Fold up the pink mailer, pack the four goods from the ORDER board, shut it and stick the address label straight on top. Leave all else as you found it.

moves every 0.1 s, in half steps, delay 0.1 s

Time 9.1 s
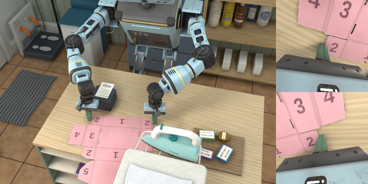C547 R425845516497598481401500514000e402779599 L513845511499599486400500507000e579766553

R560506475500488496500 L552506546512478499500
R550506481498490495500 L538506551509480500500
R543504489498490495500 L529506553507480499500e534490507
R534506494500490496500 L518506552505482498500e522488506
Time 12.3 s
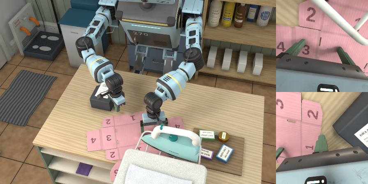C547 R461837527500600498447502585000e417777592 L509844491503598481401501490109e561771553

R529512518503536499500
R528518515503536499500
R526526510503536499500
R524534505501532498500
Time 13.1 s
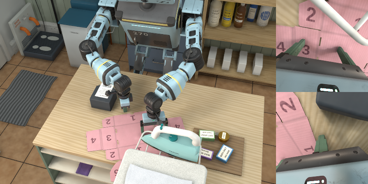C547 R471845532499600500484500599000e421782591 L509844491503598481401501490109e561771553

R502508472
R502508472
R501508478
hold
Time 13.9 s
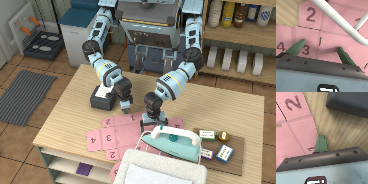C547 R471845528499600501484499599000e425782590 L509844490503598481401501490109e561771553

R500484491486500498500
R501480487476500495500
R500478485465500495500
R502476481461498493500
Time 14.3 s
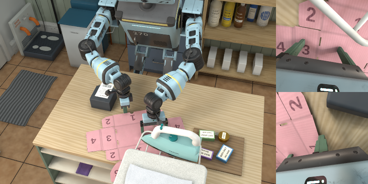C547 R471842528501599489484512598000e420781591 L509844490503598481401501489109e561771553

R504474478461498493500
R506472472460496495500
R507474470462490496500
R507478466472480503500
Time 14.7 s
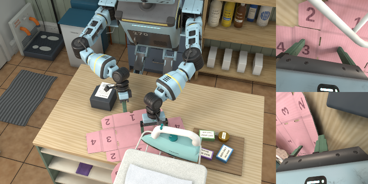C547 R471837524505592462483538591000e410780595 L509844490503598480401501488109e561771553

R507482461486470511500
R504486458497466512500
R500494456506464507500
R498502457508464506500
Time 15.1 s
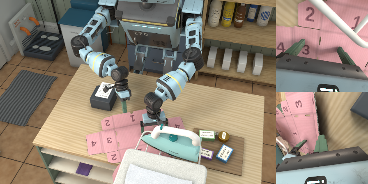C547 R472832518509590457463543582000e409777595 L509844490503598480401501488110e561771553

R496510456510464507500
R493512457510464507500
R493520457510464507500
R491532458510464507500
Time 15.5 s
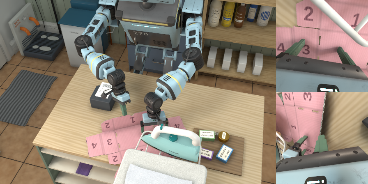C547 R472828511516593466441537572000e416775592 L510844490503598480401501489110e560771553

R490538460508464506500
R485544465508466506500
R484552468507466508500
R481560474504468511500
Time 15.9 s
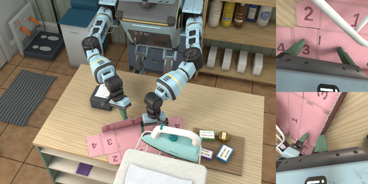C547 R472830504521594474423532556000e426775588 L510844490503598480401501489110e560771553

R495528473496468509500
R497518483497480507500
hold
hold
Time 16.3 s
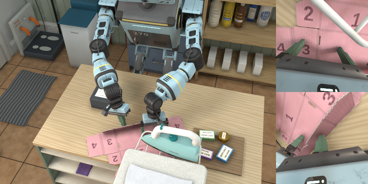C547 R471836500521595477413529540000e437778587 L510844490503598480401501489110e561771553

hold
R501504487494496499500
R506502477486494496500
R508504473485498493500
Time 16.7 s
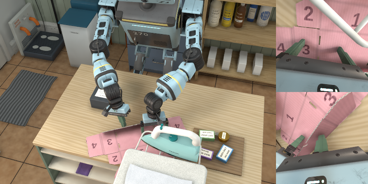C547 R471836499523594473413532537000e436778587 L510844490503598480401501488110e561771553

R508510477489504495500
R505510485493504497500
hold
hold
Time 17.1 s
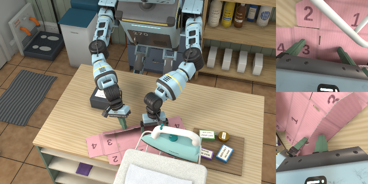C547 R472837496524592468415536538000e436780587 L509844490503598480401501488110e561771553

hold
hold
hold
hold
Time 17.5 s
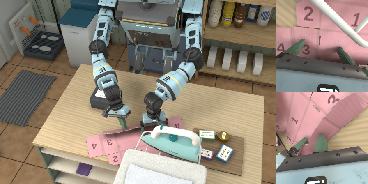C547 R472837496524592468415536538000e436780587 L509844490503598480401501488110e561771553

R500490504505512498500
R499478517512524497500
R497476525513530495500
R495478526512532497500 L497518505
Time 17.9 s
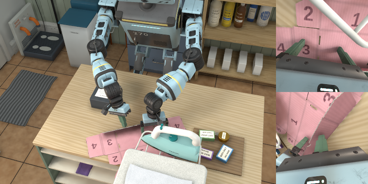C547 R472834499522593471420534549000e433778587 L509844490503598480401501488110e561771553

R494482528513532500500 L498492508
R496486529513530501500 L499460511
R497486531510530502500 L504432506498500499500
R499482530510532502500 L506424507
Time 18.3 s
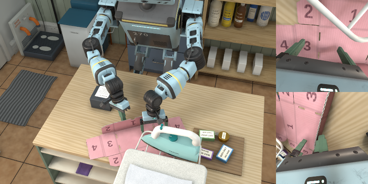C547 R471831505515596475434529570000e427775588 L509838491503598481401501489110e562768553

R497478525508532502500 L507426508
R499474522504532502500 L516430508500500500500
R501474516504534502500 L539440511500508500500
R504480506505534498500 L561452515502518501500
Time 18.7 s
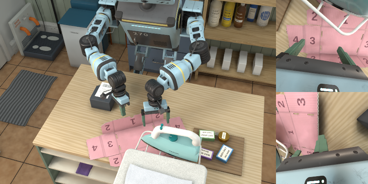C547 R470825511507597476456524586000e424770589 L514821493503598480400501491110e571757553

R510484493503532495500 L580464517504524500500e587474511
R509490484501530494500 L590474519506526501500e592480516
R506496487502518496500 L592478520506528501500e595484524
L595476519504528500500e591492527
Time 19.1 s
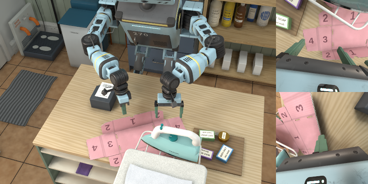C547 R472823509506597477475524594000e427769588 L530815497499598483400501508110e586753556

L592476520504526500500e585498530
L586480520504524500500e575496532
L554488512503516499500e544498520
L518496504
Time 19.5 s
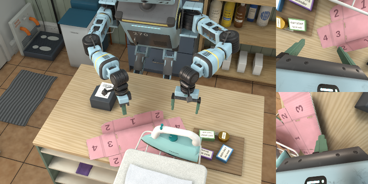C547 R472822509506597477475524594000e428769588 L549810501496599486404500526110e605752562

hold
hold
hold
hold
R497510497490500498540
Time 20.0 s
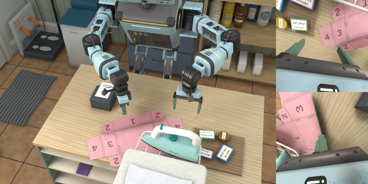C547 R472822509506597477475524594000e428769588 L549810502497599486404501528110e607752563

R497522492480498495540
R498536490485498495540
R501540487493498497533
R505544485
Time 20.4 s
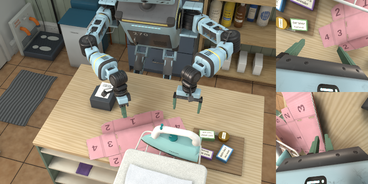C547 R471827507509594468475533591026e423772589 L549810502497599486404501527110e606752563

R504546482
R503548484
R505542485
R502526490
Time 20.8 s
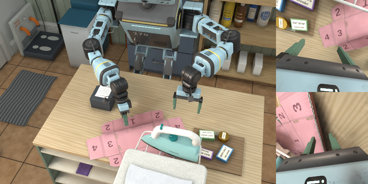C547 R472837504509594467475534591045e427778588 L549810502497599486404501527110e606752563

hold
hold
hold
R500500500500500500460
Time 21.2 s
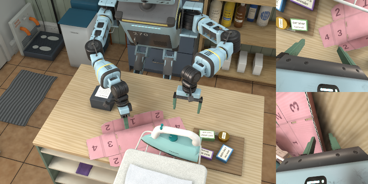C547 R473840503509594467475534591045e430779588 L549810502497599486404501527110e606752563

R500500500500500500460
R500500500500500500463
hold
hold
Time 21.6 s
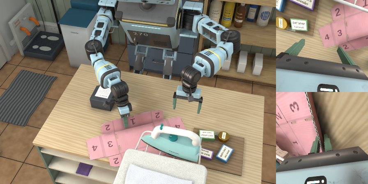C547 R473840503509594467475534591008e430779588 L549810502497599486404501527110e606752563

hold
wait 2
R500494500501500498500
R498484499503500493500
R499470502504500486500
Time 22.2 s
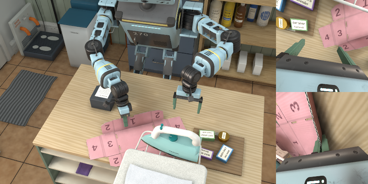C547 R473840503510594467475534591003e430779588 L549810502497599486404501527110e606752563

R504464506504500482500
R507470508502500486500
R505484504502500492500
R502496501
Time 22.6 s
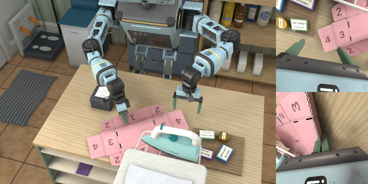C547 R473833504519593470478534592003e426778589 L549810502497599486404501527110e606752563

hold
hold
R515500511501502498500
R531496523502502496500
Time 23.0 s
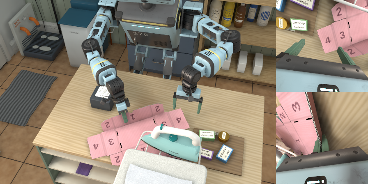C547 R474833504520593470479534592003e425777589 L549810502497599486404501527110e606752563

R541496530502502496500
R544496533502504496500
R551498537501508498500
R556500537500512500500e506488496
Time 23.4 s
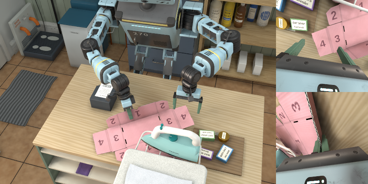C547 R483832511521593470483534593003e424777589 L549810502497599486404501527110e606752563

R561500539501516498500e514486493
R565500541501518498500e520494494
R568500544501520498500
R569502547500524500500
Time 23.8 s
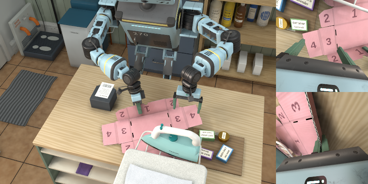C547 R494831518517593468493534594003e427775588 L549810502497599486404501527110e606752563

R569500551500526500500
R564500556501524498500
R558500566501524498500
R551500572501522498500
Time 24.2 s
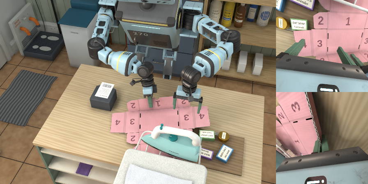C547 R510832532510593465513534593003e436774587 L549810502497599486404501527110e606752563

R544500577500518500500
R536502580500516500500
R533506581502514501500
R532510579503512503500
